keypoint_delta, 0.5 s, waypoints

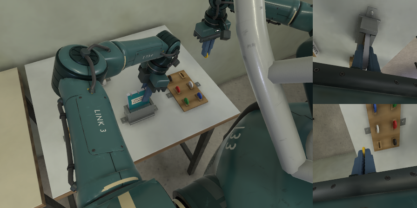R 191 536 630, -2 100 -1, -90 -2 -44, 4. L -32 595 465, -33 93 -17, 45 0 -89, 10. Base. Camera 1492, 1 81 59, 100 -2 0

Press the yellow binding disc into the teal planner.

R500500500496500498504500502 L500500500508500482491500518
